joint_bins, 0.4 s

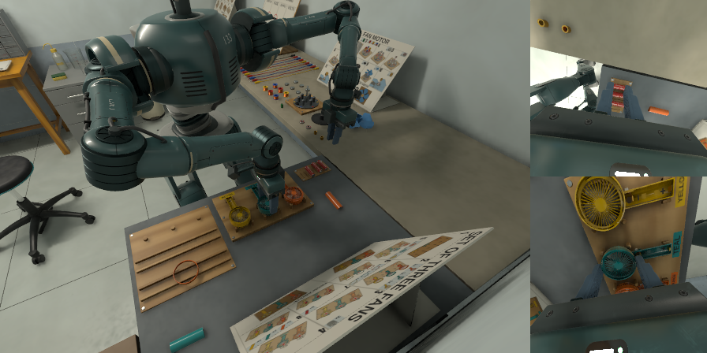R joints 90 22 -109 107 -96 72 12, 382 -40 43, 0 1 -100, -96 27 0, 59. L joints 111 67 -124 124 -91 73 130, 360 284 91, 0 -1 -100, 97 -25 0, 19. Torso joints 386. Base. Camera 730 -356 592, -54 48 -69, 67 74 -2

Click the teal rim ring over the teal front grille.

129 129 129 130 128 129 129 171 128 128 128 129 128 128 128 44 128 128 128 128
